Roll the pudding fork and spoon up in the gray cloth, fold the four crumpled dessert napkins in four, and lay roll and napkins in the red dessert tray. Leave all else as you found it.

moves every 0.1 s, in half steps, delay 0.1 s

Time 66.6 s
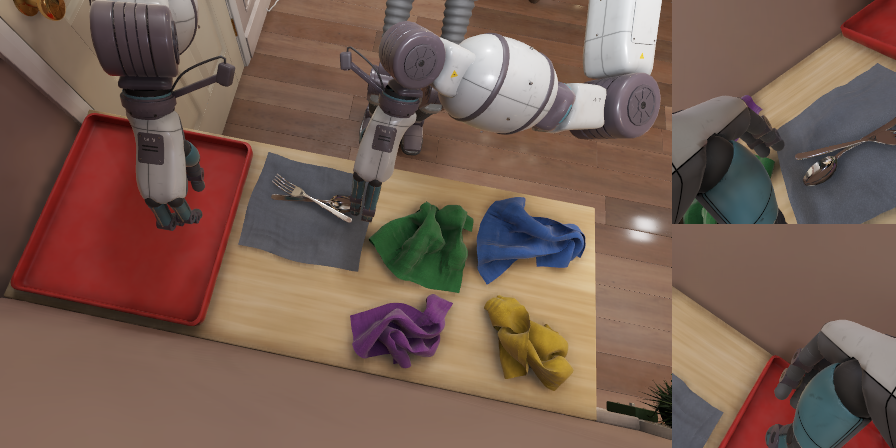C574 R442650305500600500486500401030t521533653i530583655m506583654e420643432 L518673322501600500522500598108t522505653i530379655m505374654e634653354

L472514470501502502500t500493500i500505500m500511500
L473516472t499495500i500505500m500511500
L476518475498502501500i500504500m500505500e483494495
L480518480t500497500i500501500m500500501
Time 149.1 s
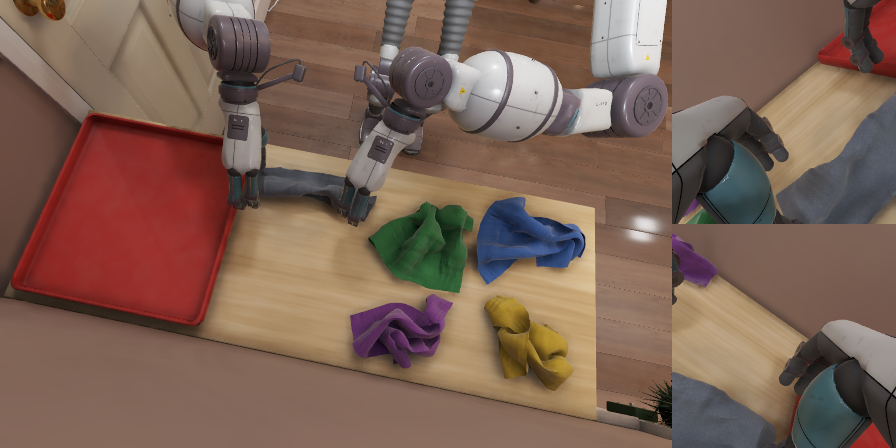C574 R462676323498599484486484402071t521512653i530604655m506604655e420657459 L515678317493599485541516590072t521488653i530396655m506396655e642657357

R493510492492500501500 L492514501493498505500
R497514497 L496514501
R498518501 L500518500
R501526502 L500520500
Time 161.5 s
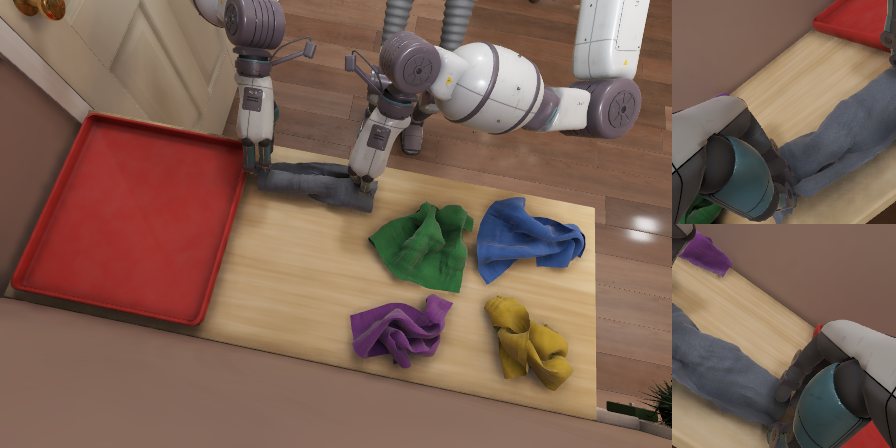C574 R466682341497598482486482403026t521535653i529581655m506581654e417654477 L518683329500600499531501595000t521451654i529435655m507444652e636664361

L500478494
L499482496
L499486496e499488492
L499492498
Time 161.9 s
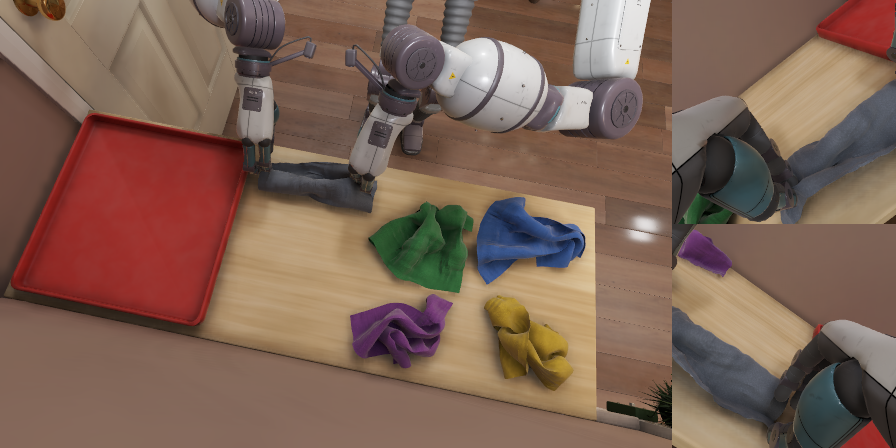C574 R466682341497598482486482403026t521535653i529581655m506581654e417654477 L518678328500600499531501595000t521451654i529435655m507444652e635662360

hold
hold
hold
R500492500502500499500 L499492496
R498482501 L497484491
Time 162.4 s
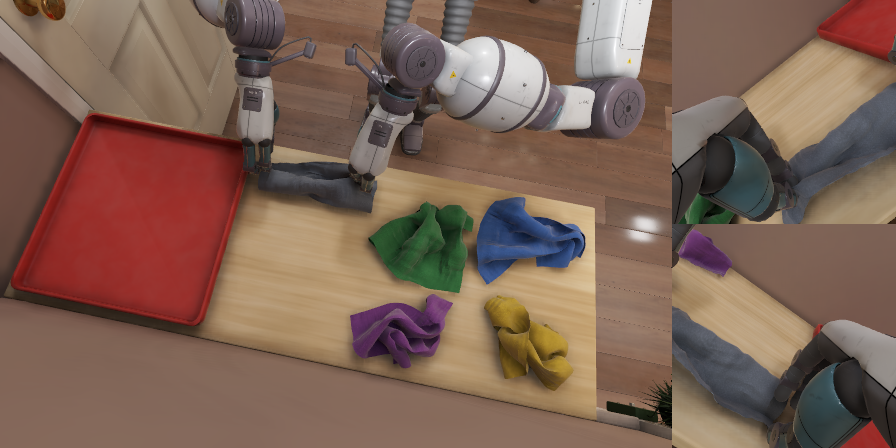C574 R466682341497598482486482403026t521535653i529581655m506581654e417654477 L518678328500600499531501595000t521451654i529435655m507444652e635661359

R497472499504500501500 L494476485
R497470499506500500500 L494474483
R497468499508500499500 L494472483
R497470499508500497500 L493474481
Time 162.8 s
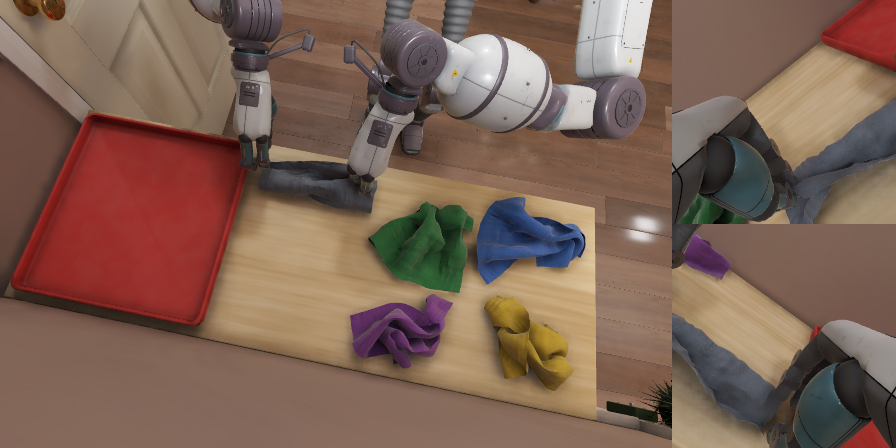C574 R465677341497599485486485402026t521535653i529581655m506581654e416651474 L517673325500600499531501595000t521451654i529435655m507444652e633659357

R497474499506500498500 L492478479
R497480499506500498500t500498500i500502500m500502500 L492482477
R497488497t500495500i500506500m500505500 L491488476
R495492493504500501500t500494500m500506500 L492492471
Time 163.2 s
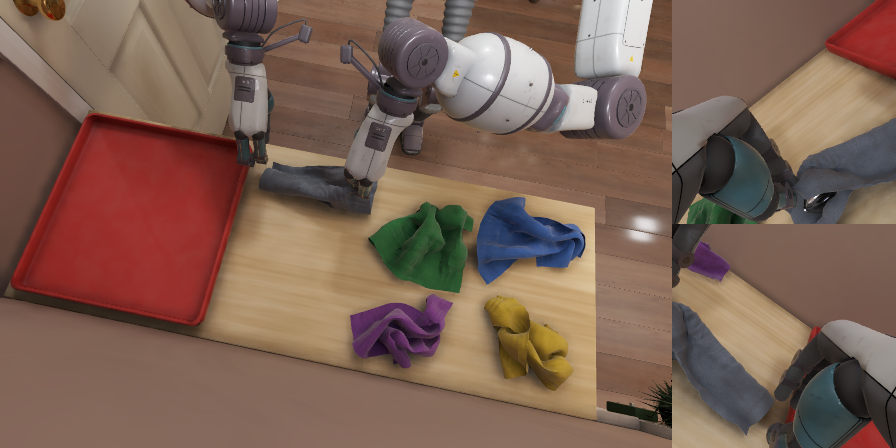C574 R465672341499599489486489402027t521534653i529582655m506582654e414649471 L515668321500600499531501595000t521451654i529435655m507444652e631656355

R495494491504500501500 L490494467e492484490
R496494489 L489494466e492482490
R495494487504500499500 L489496464e490484491
R494496485504500499500 L488496462
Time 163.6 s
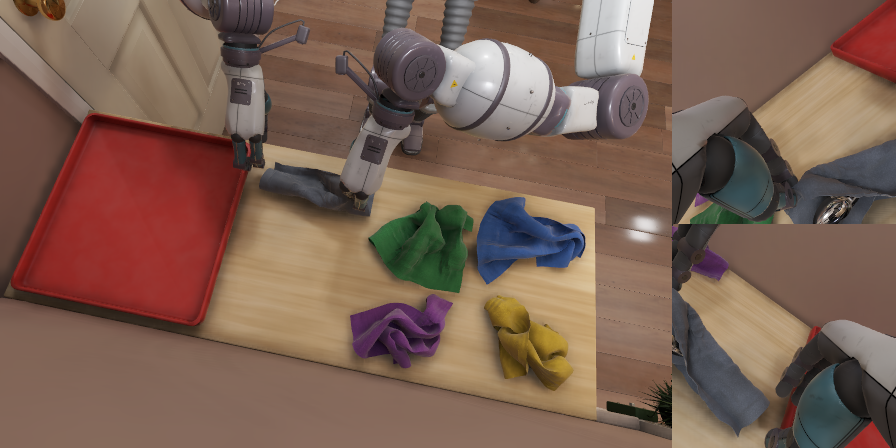C574 R464670339499600492486492401037t521529653i529587655m506587654e414648468 L513667314500600499531501595000t521451654i529435655m507444652e629653354

R491494482504500499500 L490498461
R493496481 L490498461
R492496479503500501500 L490502461
R494498479504500501500 L491506463
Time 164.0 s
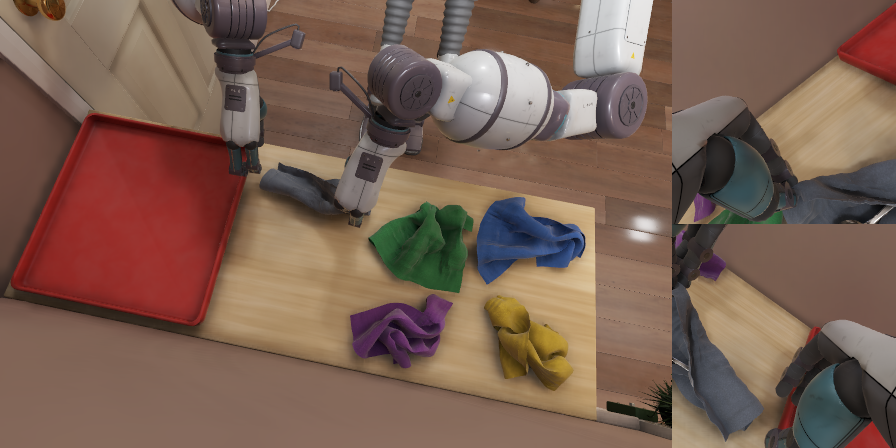C574 R463669336499600494486494401038t521529653i529587655m506588654e415649464 L511667306500600499531501595000t521451654i529435655m507444652e627651352

R492496477 L491516463
R494496477502500499500 L491522463
R492498477502500499500 L491526465
R494496477502500499500 L494528466e496498499
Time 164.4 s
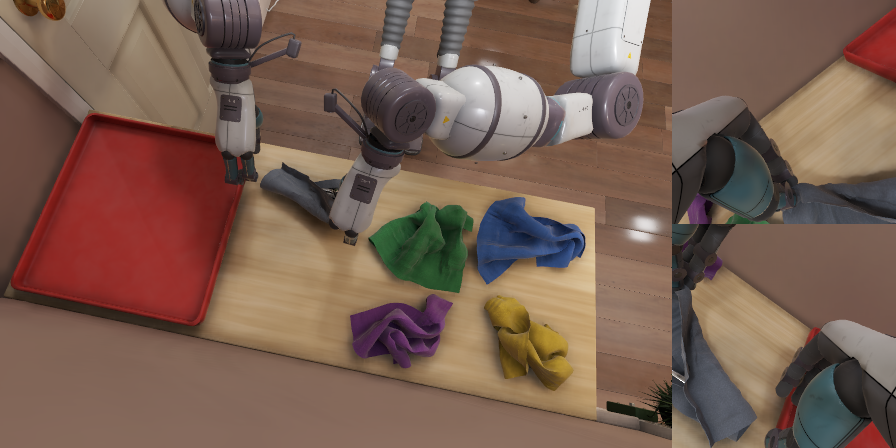C574 R461669331499600497486497401038t521529653i529587655m506588654e416650458 L509670299500600499531501595000t521451654i529435655m507444652e624650352

R492498477502500499500 L495530468
R494498479502500499500 L495528470
R492498479 L495530474
R495498481502500499500 L495532476
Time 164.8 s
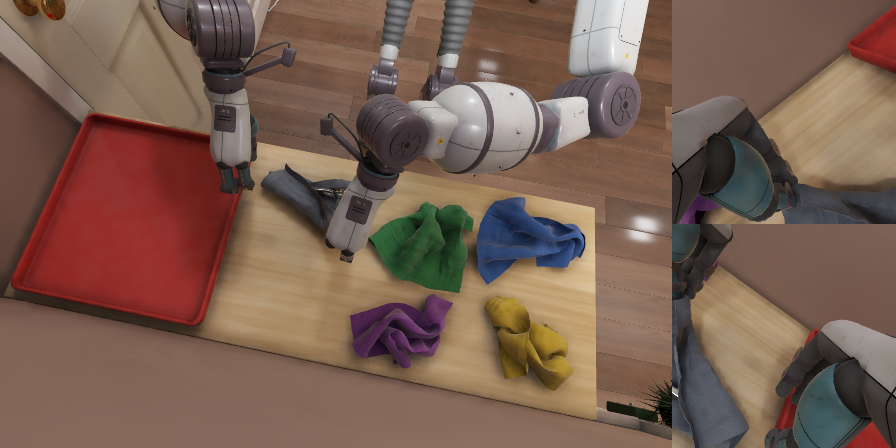C574 R460668326500600498486498401038t521529653i529587655m506588654e418652453 L508677292500600499531501595000t521451654i529435655m507444652e622650352

R494498483 L496534478
R497500486 L497534480
R496498489501500502500 L498528484
R497498491 L498522488
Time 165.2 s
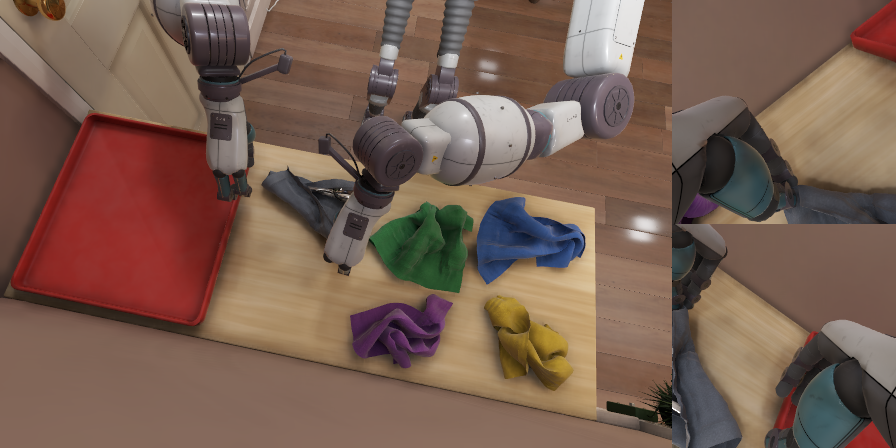C574 R459668323500600499486499401038t521529653i529587655m506588654e419652450 L507683288500600499531501595000t521451654i529435655m507444652e621652353

L499512492
hold
hold
hold
R509502497497500499500t500498500i500502500m500502500 L502500499501504502500
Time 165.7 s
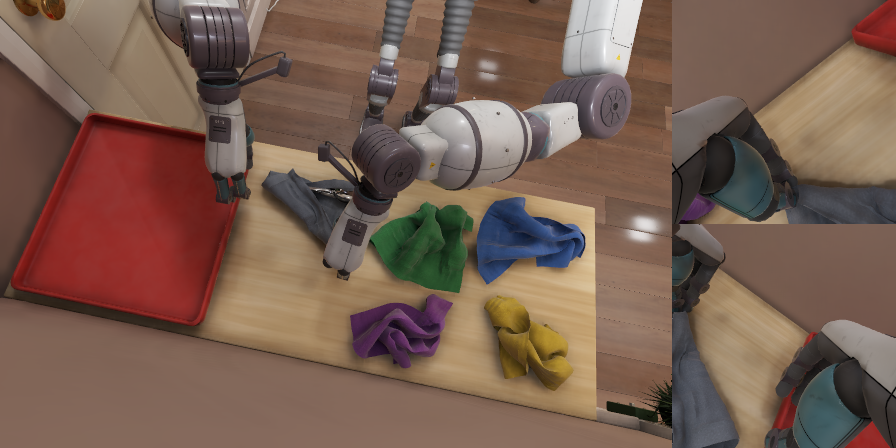C574 R458668323500600500486500401038t521529653i529587655m506588654e419652449 L507685286500600499531501595000t521451654i529435655m507444652e621653354

R519504493495500498500t500495500i500506500m500505500 L506500498501508504500
R530506489490502497500t501494500m500505500 L509500497504512505500
R533504486488502496500m500504500 L509500497505514507500
R539506486488502496500 L511498494505516507500e526496497
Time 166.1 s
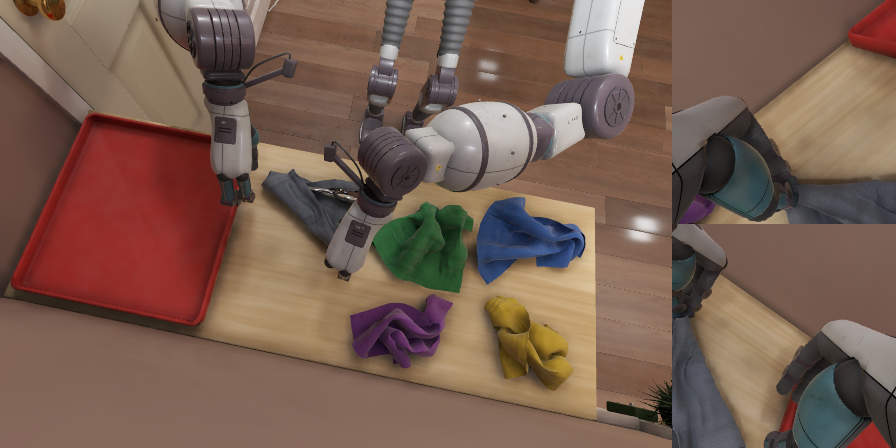C574 R462668321501600496485496401046t521525653i529591655m506591654e420654448 L508685286498600500536501593000t521451654i529435655m507444652e623653354

R541506483487502494500 L512498493505516509500
R547508483485502495500 L512498493505518509500
R548508480483502495500 L513500495508520510500
R551510481483500495500 L514498493508522510500
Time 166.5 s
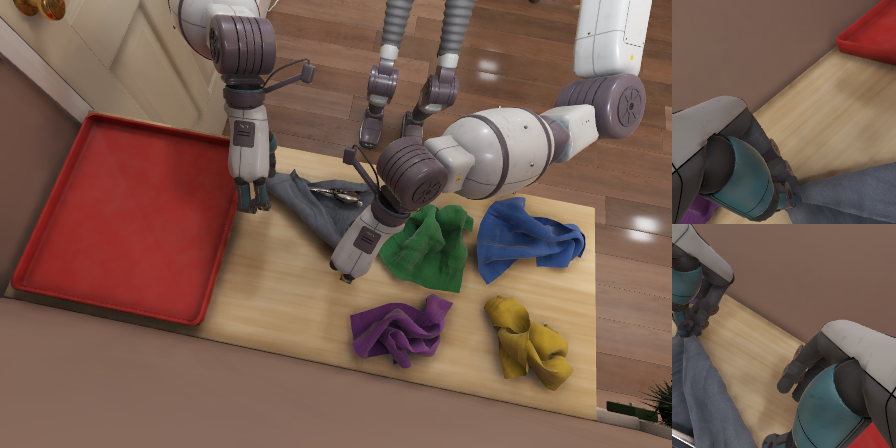C574 R470669317504599487484488402049t522523653i529593655m506593654e424660447 L510685285493600504546500589000t521451654i529435655m507444652e629653354

R550510480483500494500 L514498493508522510500
R550508480483502494500 L514500491506520511500
R549510482483502494500 L514500491506520511500
R547510483483502495500 L514500493505520509500
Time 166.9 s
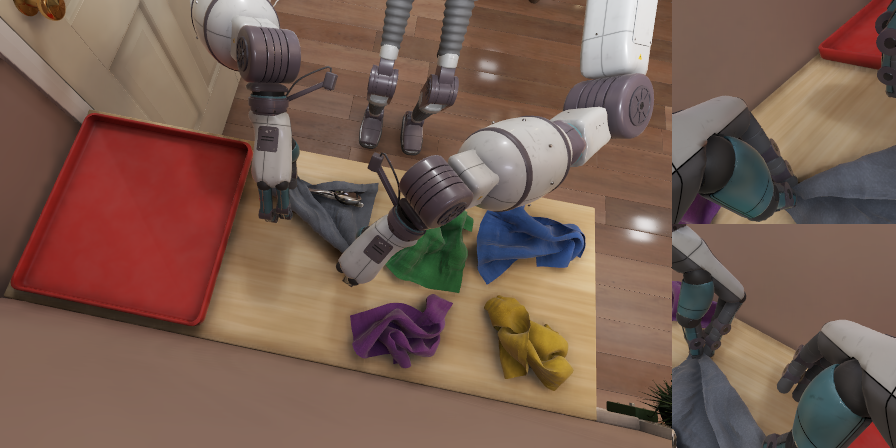C574 R480671313508597476482477404049t522523653i529593655m506593654e430668447 L512684284488599510559499581000t521451654i529435655m507444652e633653354

R545508483483502495500 L512498493507518508500
R541506483486502497500e528530496 L511498494507516506500
R538508486488502496500e526526497 L509500495505516507500
R531506486490502497500 L509500495505514507500
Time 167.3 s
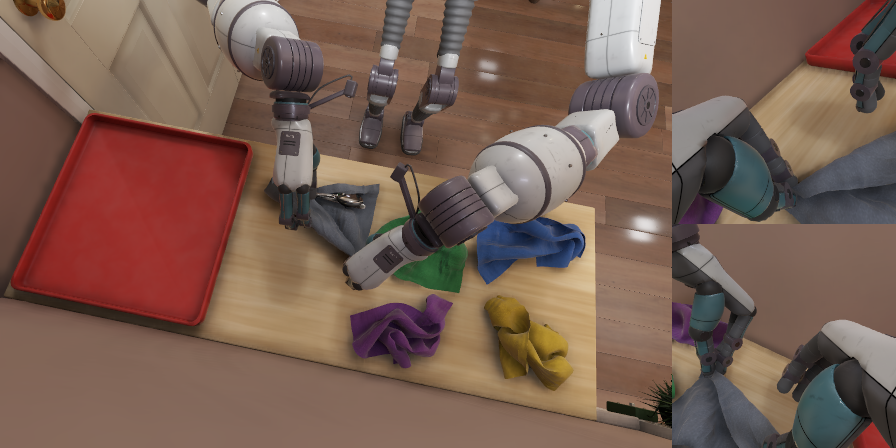C574 R490672309511593465480468408049t522523653i529593655m506593654e437675446 L515684283485597516569499572000t521451654i529435655m507444652e635653354

R524506491490500497500 L508500497504510505500
R512502493
hold
R500500500
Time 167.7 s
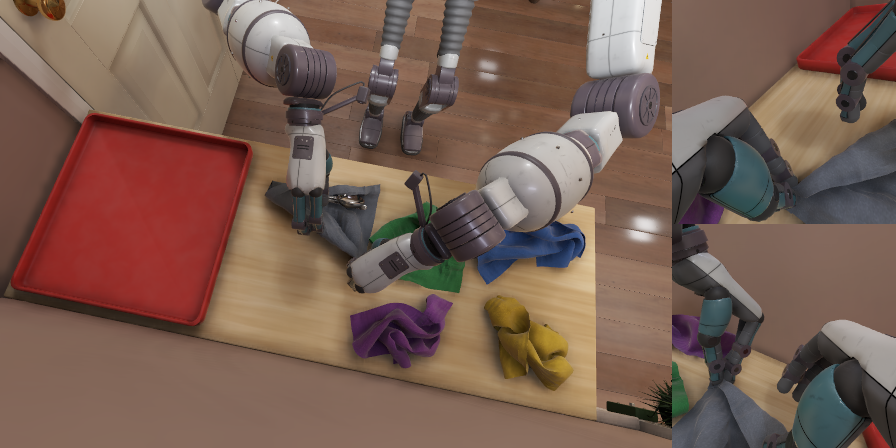C574 R495673307512591460479463410049t522523653i529593655m506593654e441679446 L516684282483597519574500567000t520451654i529435655m507444652e636653354

hold
hold
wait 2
R506502500t500502501i500497500m500498500
R514504497t500506501i500495500m500495500
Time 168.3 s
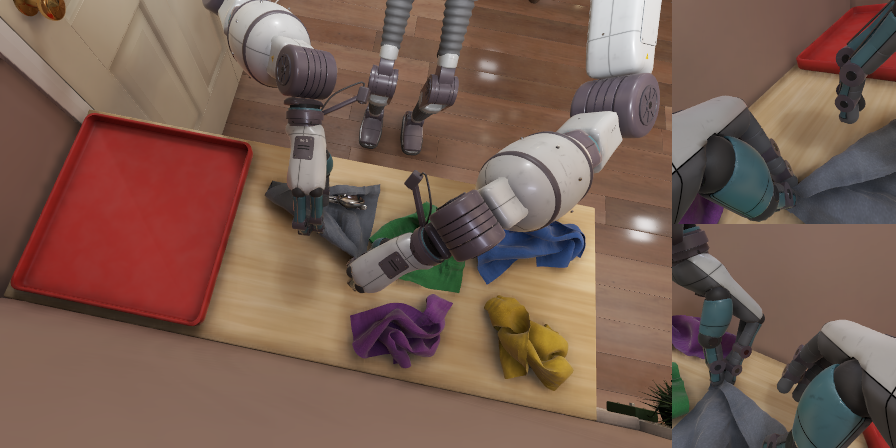C574 R495673307512591459479462410049t522523653i529593655m506593654e441679446 L516684283483597519574500567000t520451654i529435655m507444652e636653354

R520508497i500495500
R524508495t500502500i500498500m501500500
R525510497500502500500t500506499i500495499m500498500
R523510498t499501500i500499500
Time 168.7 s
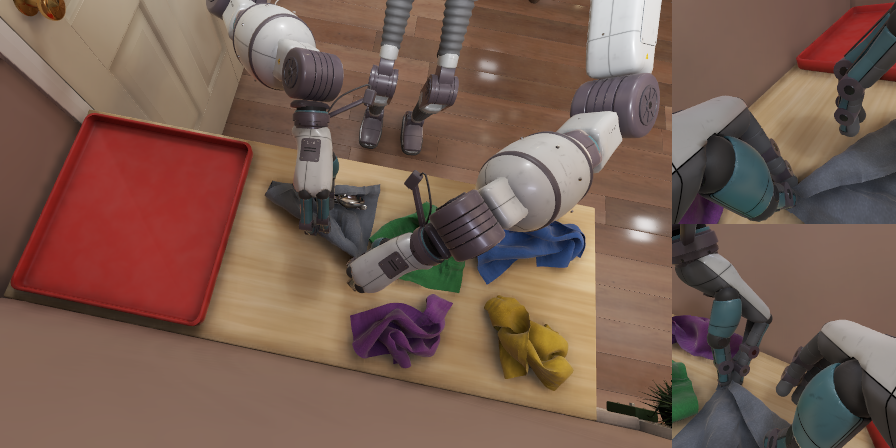C574 R498675306512591460479463410040t522528654i529588655m506589654e443681445 L516684283483597519574500567000t520451654i529435655m507444652e636653354

R516512498
R512514498
R506518500t500499500
R502522499
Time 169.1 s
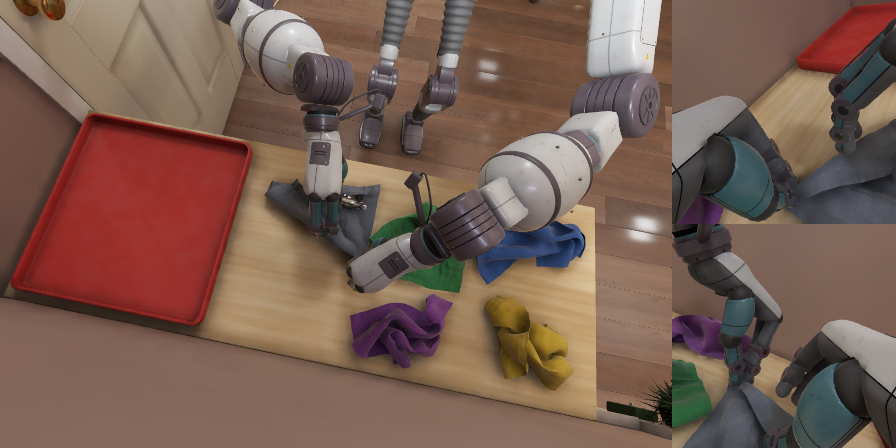C574 R502677306512591459478462410037t521529654i529586655m506588654e447683444 L516684283483597519574500567000t520451654i529435655m507444652e636653354

R500524500
R500526500
R500522500
R497518499
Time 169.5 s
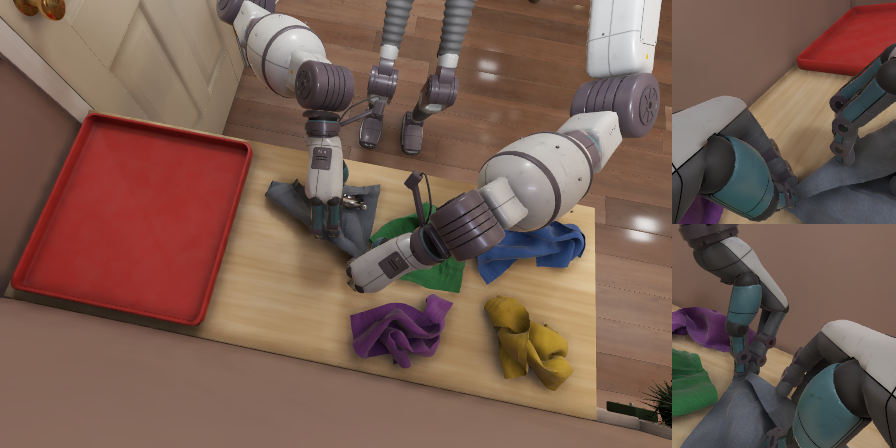C574 R502682306512591459478463410038t521529654i529587655m506587654e448685446 L516684283483597519574500567000t520451654i529435655m507444652e636653354

R495512498
R490506497
R484502497
R478502497
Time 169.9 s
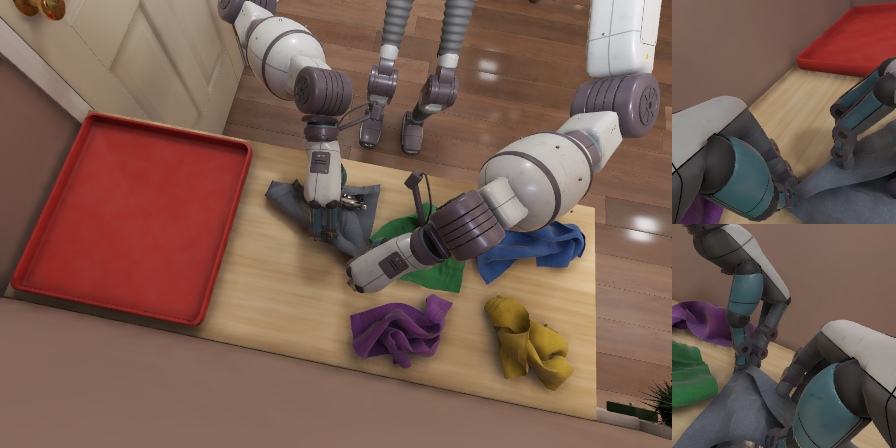C574 R501684305512591459478462410038t521529654i529587655m506587654e447685447 L516684283483597519574500567000t520451654i529435655m507444652e636653354

R473502497e481484505
R471500496
R468500495
R466502495
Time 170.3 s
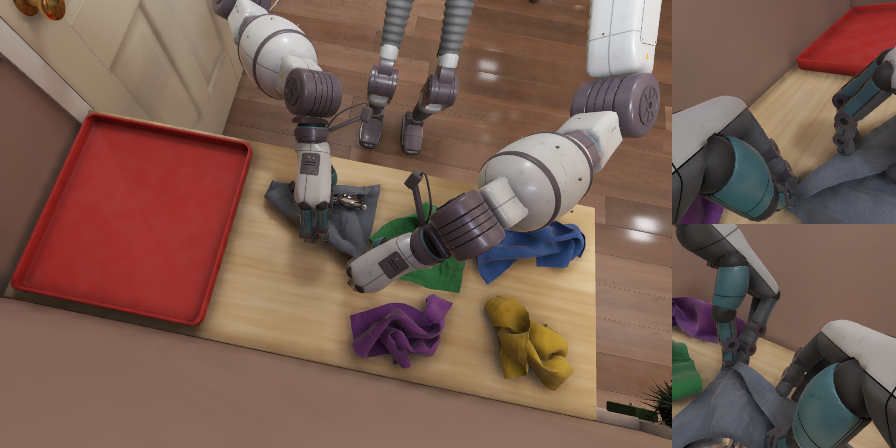C574 R496685304512591459478462410038t521529654i529587655m506587654e445683448 L516684283483597519574500567000t520451654i529435655m507444652e636653354

R466502495
R468500495
R470500494
R470500494501502502500
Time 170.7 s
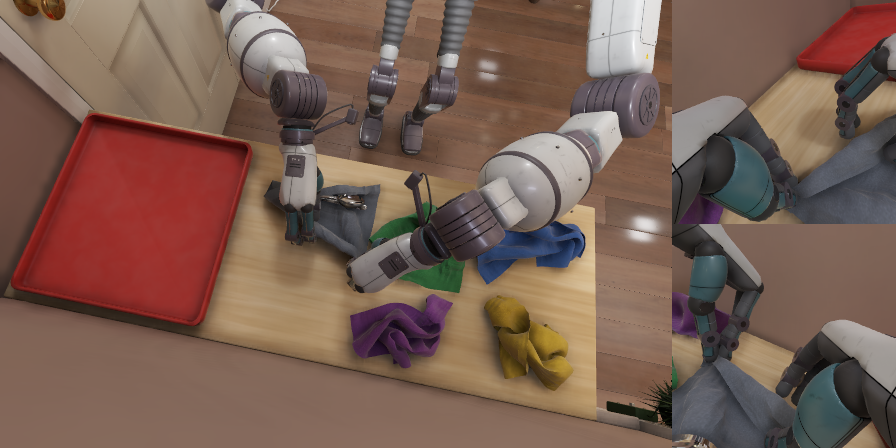C574 R490685303512591459478463410038t521529654i529587655m506587654e441680450 L516684283483597519574500567000t520451654i529435655m507444652e636653354

R471502496503504503500
R471502496503506503500
R471500496502508506500
R471500496502510506500
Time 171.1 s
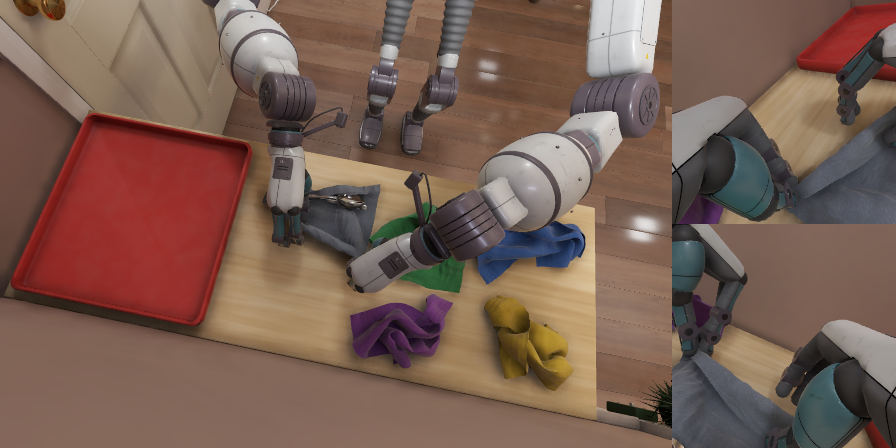C574 R484685302510591461477464410038t521529654i529587655m506587654e439679450 L516684283483597519574500567000t520451654i529435655m507444652e636653354

R471500496505510507500
R470500494505510507500
R470500494505510507500
R470500494504510505500
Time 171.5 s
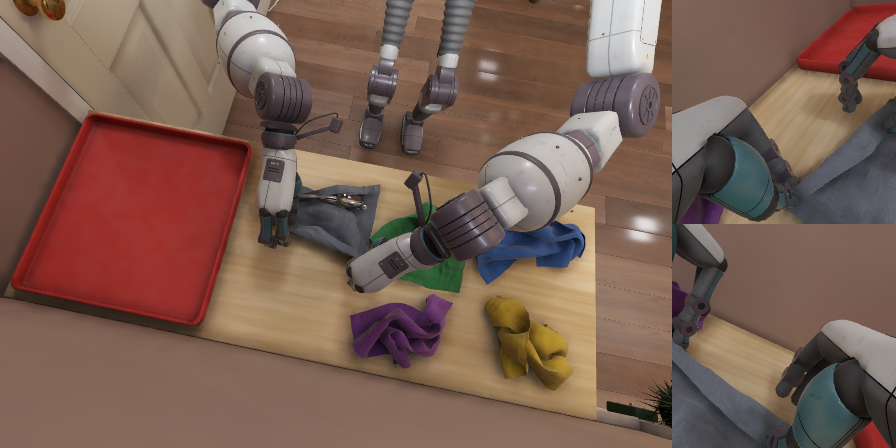C574 R477685302503593462472465411038t521529654i529587655m506587654e439678448 L516684283483597519574500567000t520451654i529435655m507444652e636653354

R470500494504510505500
R470500494504508505500
R470500494505508507500e492490490
R469500492505506507500
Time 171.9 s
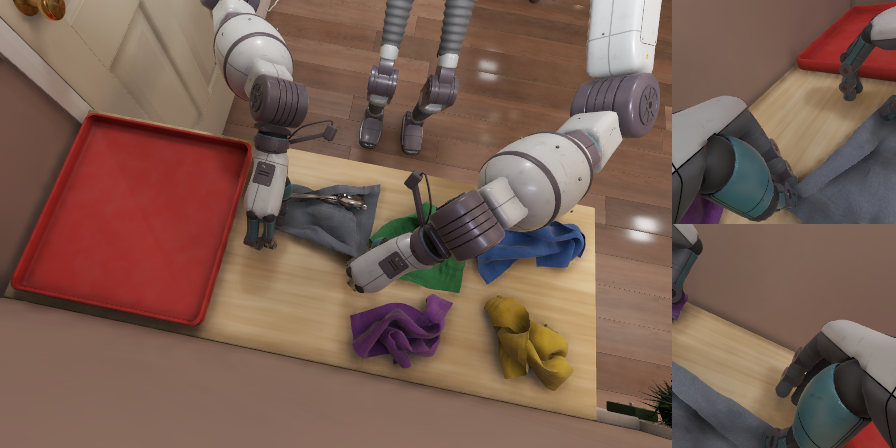C574 R471685301498594465468466412038t521529654i529587655m506587654e440678446 L516684283483597519574500567000t520451654i529435655m507444652e636653354

R467500491504506505500
R467500491504506505500
R467502491504506505500
R467502491504506505500
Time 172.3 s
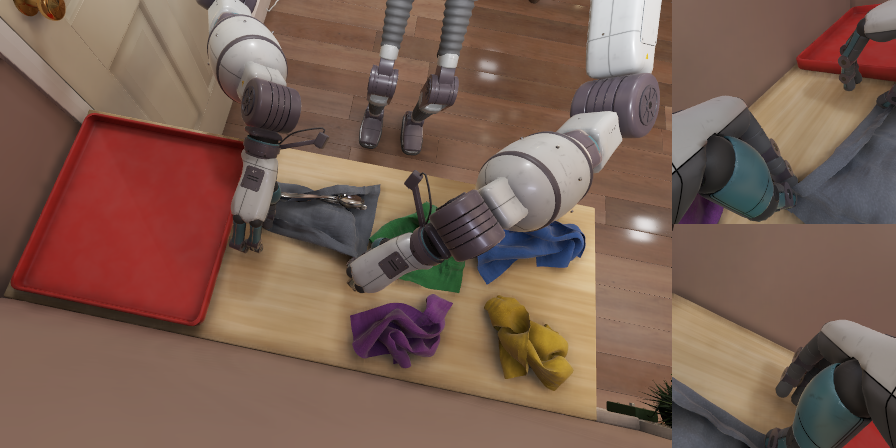C574 R464685299493594468465467412038t521529654i529587655m506587654e438676444 L516684283483597519574500567000t520451654i529435655m507444652e636653354

R469500492504506505500
R474498493503504503500
R478500493503502503500
R482500496
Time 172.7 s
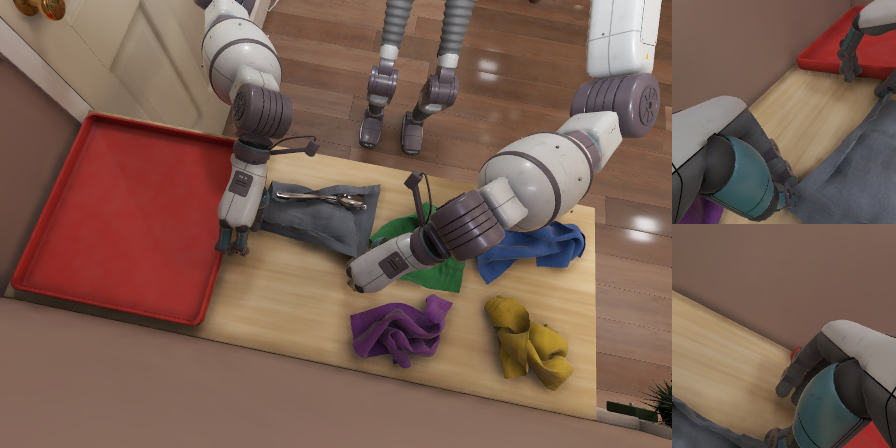C574 R458686297489595471463469413038t521529654i529587655m506587654e438674442 L516684283483597519574500567000t520451654i529435655m507444652e636653354

R489496498
R491490499500502500500
R493480498
R494472500
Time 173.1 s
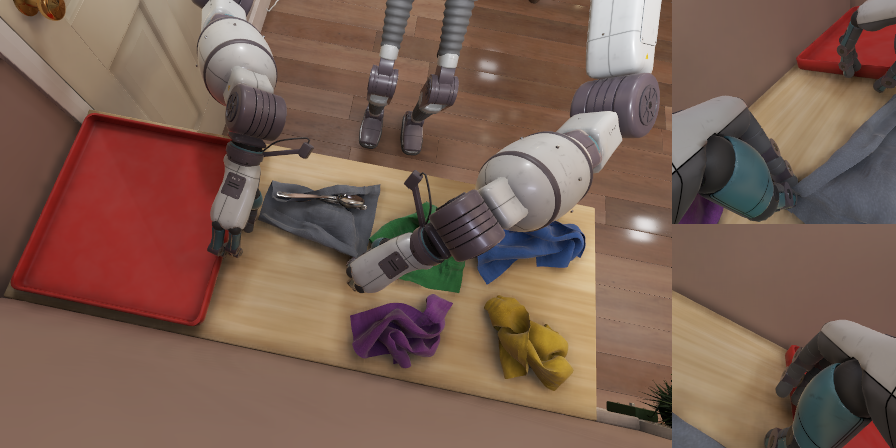C574 R455685297488595472462469413038t521529654i529587655m506587654e437673442 L516684283483597519574500567000t520451654i529435655m507444652e636653354

R494466500
R496466499e486482492
R496466499e488482491
R496466499
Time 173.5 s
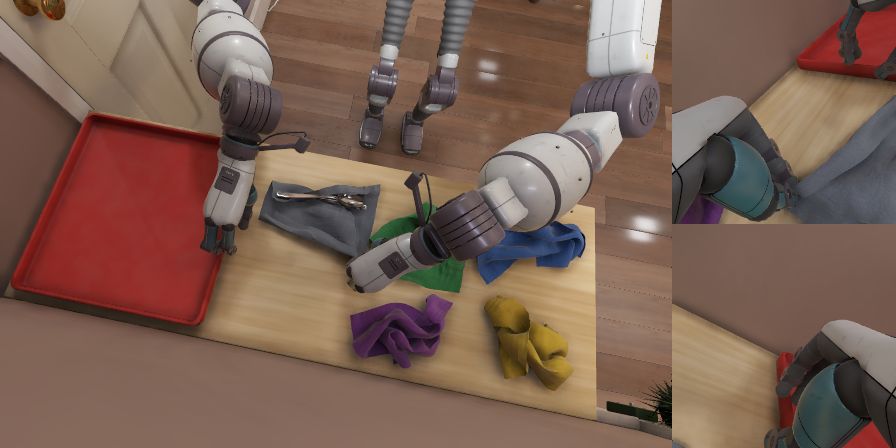C574 R454679297488595472462469413038t521529654i529587655m506587654e435671440 L516684283483597519574500567000t520451654i529435655m507444652e636653354

R496472499
R498480501
R500490500
hold
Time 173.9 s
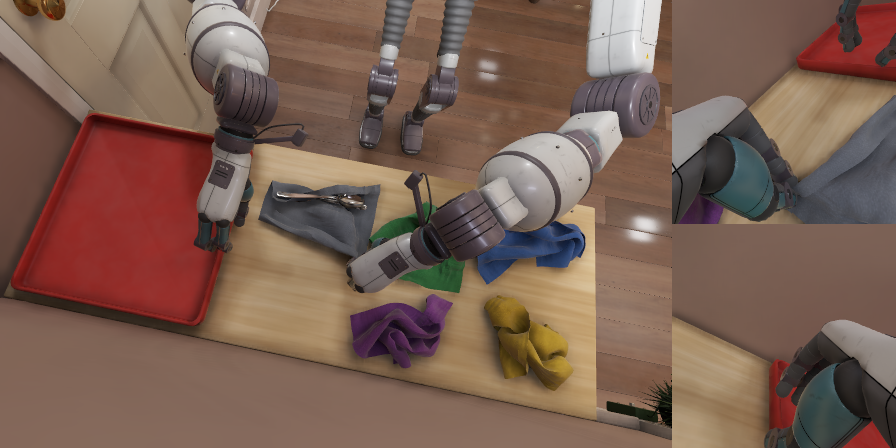C574 R453673297488595472462469413038t521529654i529587655m506587654e434669439 L516684283483597519574500567000t520451654i529435655m507444652e636653354

hold
hold
R512502504502498499500
R527504509
R539504513504498499500
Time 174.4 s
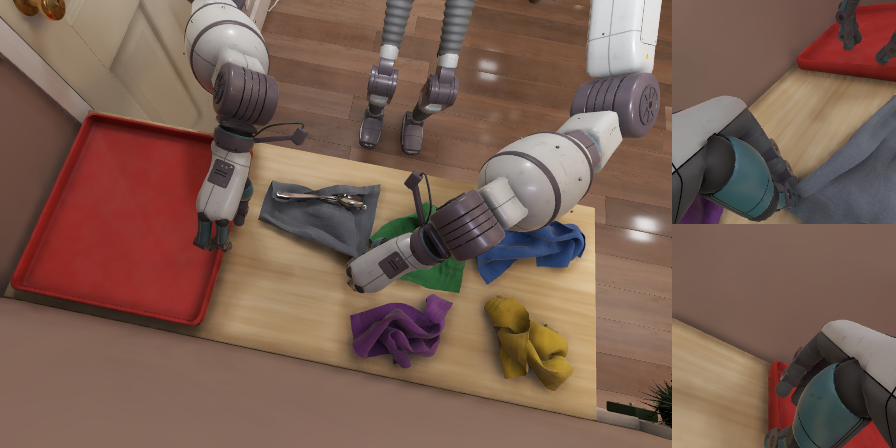C574 R454673297488595472462470412038t521529654i529587655m506587654e434669438 L516684283483597519574500567000t520451654i529435655m507444652e636653354

R546506515506498498500
R551506517506496498500
R556508518506496498500
R556508518508496497500
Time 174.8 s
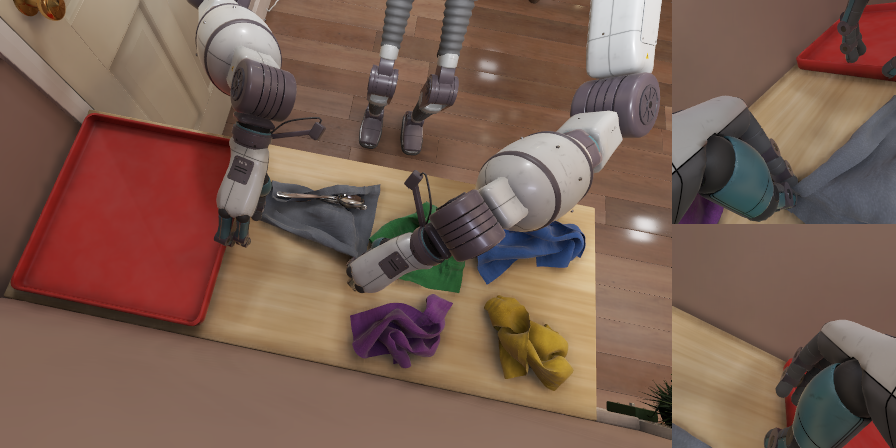C574 R463674300490596475464473411038t521529654i529587655m506587654e436671437 L516684283483597519574500567000t520451654i529435655m507444652e636653354

R554510519508496497500
R549510516506496498500e508506493
R544510516506498498500
R534510511504498499500
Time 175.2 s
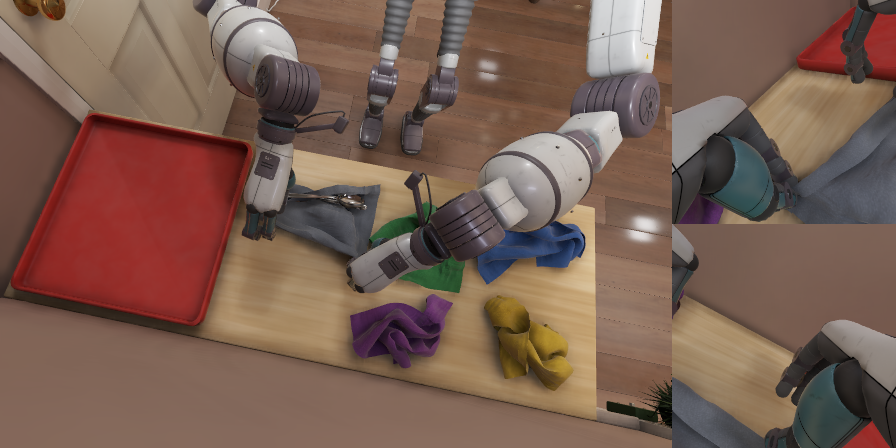C574 R474676304492597479466477409038t521529654i529587655m506587654e439673436 L516684283483597519574500567000t520451654i529435655m507444652e636653354

R527512509
R515516505
R510520505
R505524502
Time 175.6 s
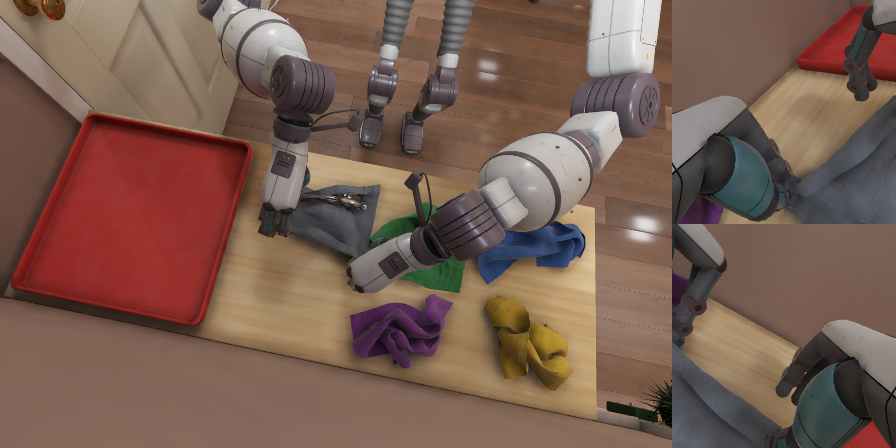C574 R479678306492598480466479408038t521529654i529587655m506587654e441675436 L516684283483597519574500567000t520451654i529435655m507444652e636653354

R505528502
R505528502
R505526502
R504520501
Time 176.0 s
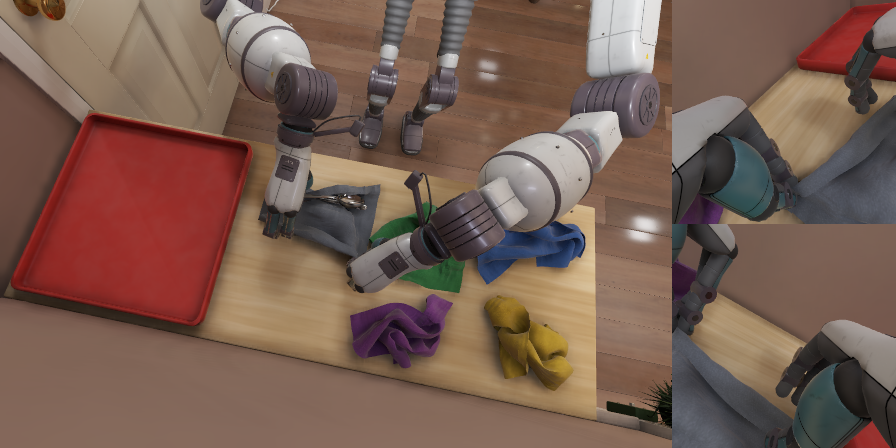C574 R480683307492598480466479408038t521529654i529587655m506587654e442677437 L516684283483597519574500567000t520451654i529435655m507444652e636653354

R502514499
R497508499
R490502497
R484500491
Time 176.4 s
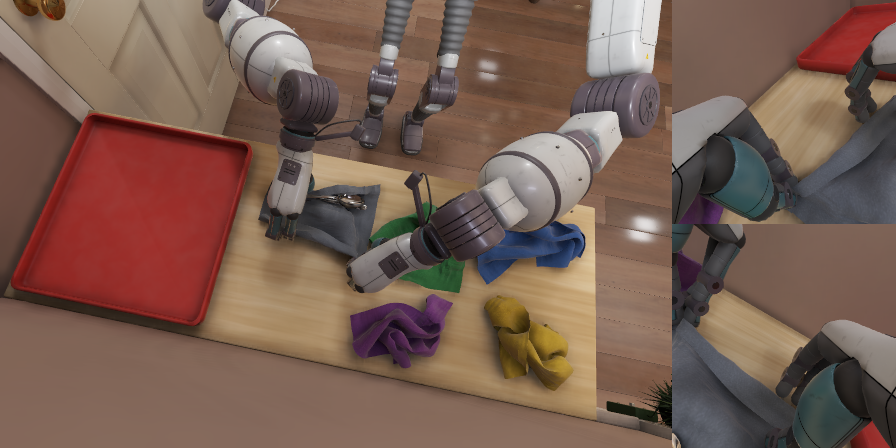C574 R481687307492598480466479408038t521529654i529587655m506587654e442678439 L516684283483597519574500567000t520451654i529435655m507444652e636653354

R479500489
R476500487
R476500487
R480500486
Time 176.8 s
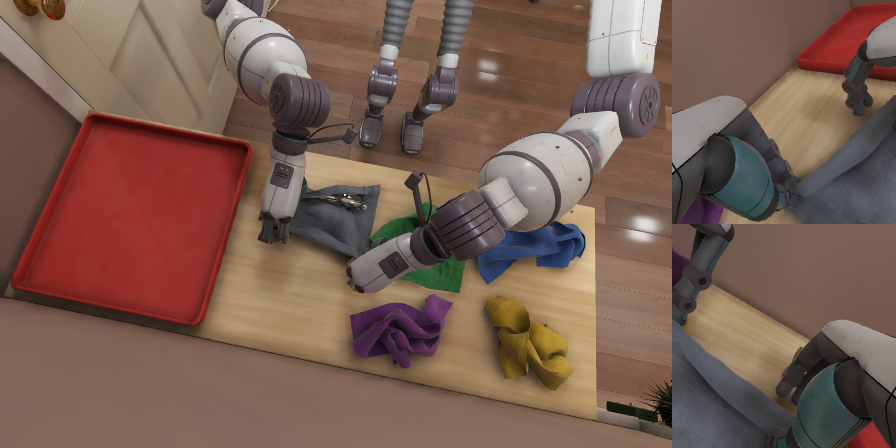C574 R477687305492598480466479408038t521529654i529587655m506587654e441677438 L516684283483597519574500567000t520451654i529435655m507444652e636653354

R484500485
R484500485
R483500483e493490492
R483500483500500500500
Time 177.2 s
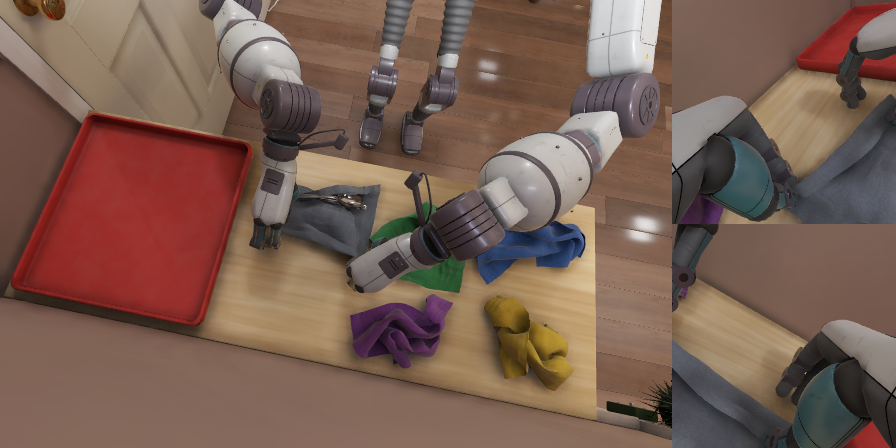C574 R473687302493598480466479408038t521529654i529587655m506587654e441676437 L516684283483597519574500567000t520451654i529435655m507444652e636653354

R485500482
R487500481
R488500479
R487500477
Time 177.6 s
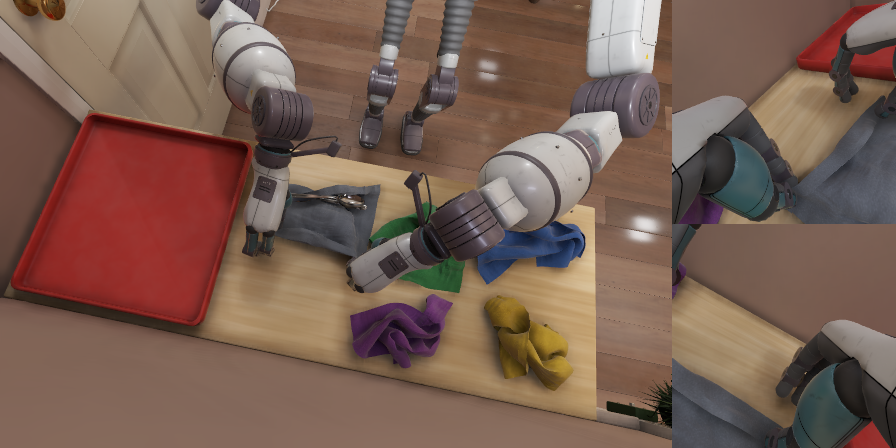C574 R470687298493598481466479408038t521529654i529587655m506587654e440674435 L516684283483597519574500567000t520451654i529435655m507444652e636653354

R489500476
R488500473
R489500470
R488500468
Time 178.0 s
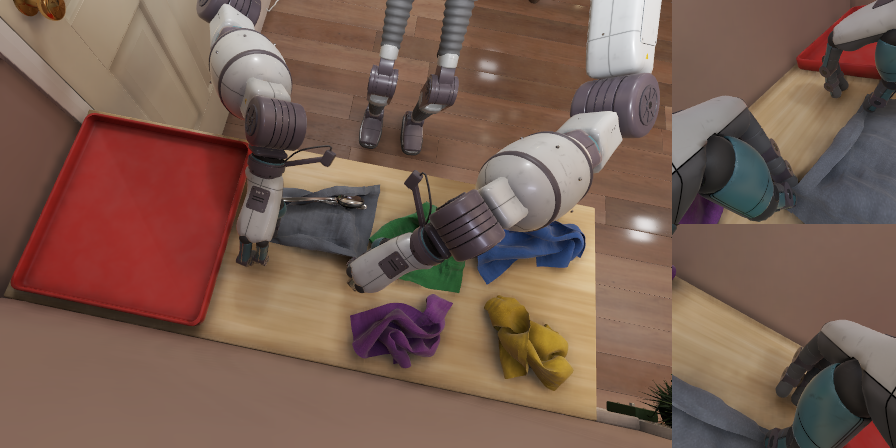C574 R468687293493598481466479408038t521529654i529587655m506587654e441673432 L516684283483597519574500567000t520451654i529435655m507444652e636653354

R488500468
R488500473
R489500476
R491500482
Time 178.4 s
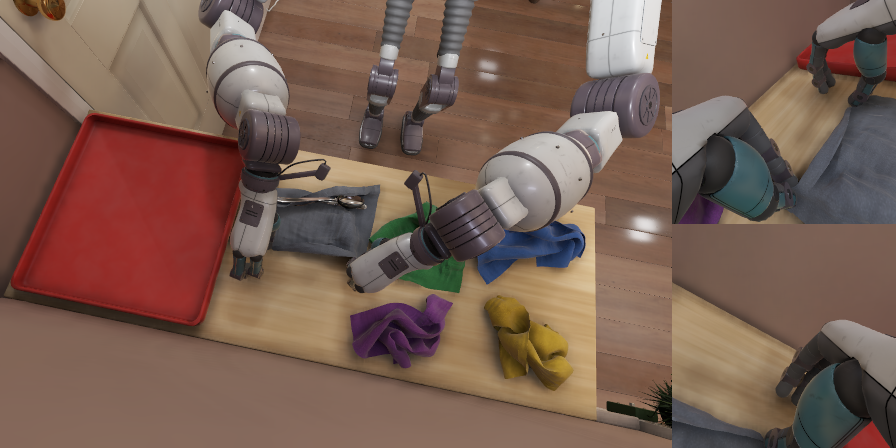C574 R465686287493598481466479408038t521529654i529587655m506587654e443673427 L516684283483597519574500567000t520451654i529435655m507444652e636653354

R491500488
R492494495
R492488501
R492478503
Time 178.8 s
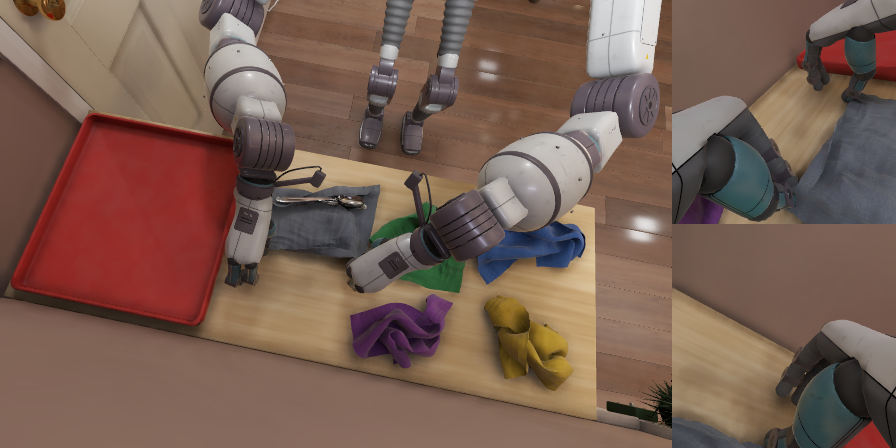C574 R463686284493598481466479408038t521529654i529587655m506587654e443672425 L516684283483597519574500567000t520451654i529435655m507444652e636653354

R493472505
R493466505
R492466507
R492468507e485482499
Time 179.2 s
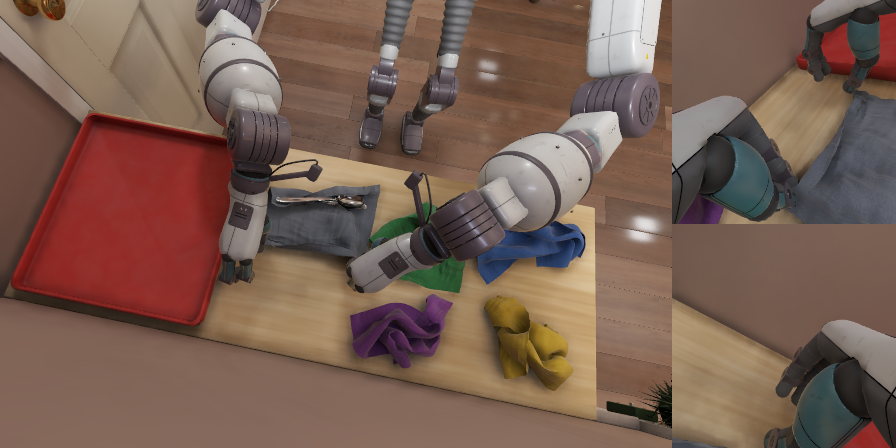C574 R462681285493598480466479408038t521529654i529587655m506587654e442670425 L516684283483597519574500567000t520451654i529435655m507444652e636653354

R493472509
R495478515502498499500
R496482525504496499500 L500500500
R497484537506494498500
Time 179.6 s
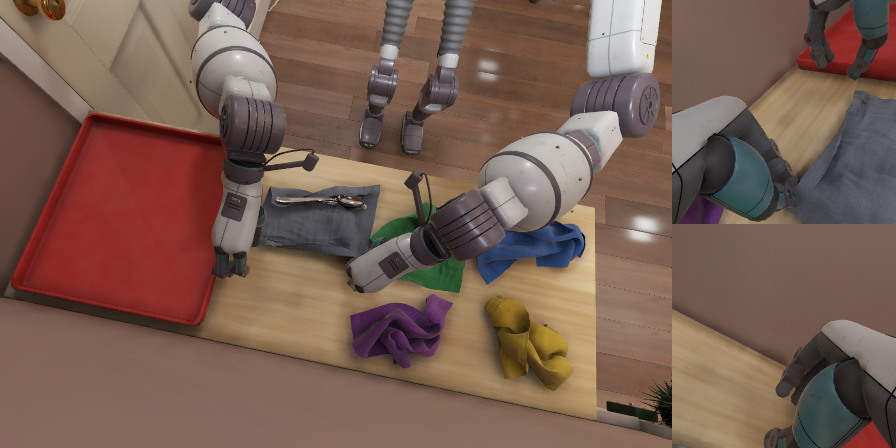C574 R461675287493598480467479408038t521529654i529587655m506587654e439667425 L516684283483597519574500567000t520451654i529435655m507444652e636653354

R499486549510492498500
R501488561512488498500
R501486568514486497500
R503488571513486495500
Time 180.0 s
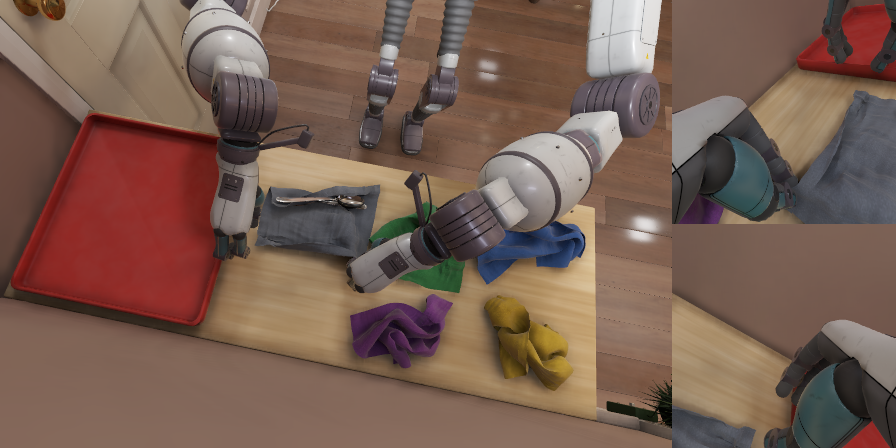C574 R461673297494599485472484405038t521529654i529587655m506587654e434665431 L516684283483597519574500567000t520451654i529435655m507444652e636653354

R503490571515486494500
R503492567515488494500
R503490561514488497500
R503494550512490498500
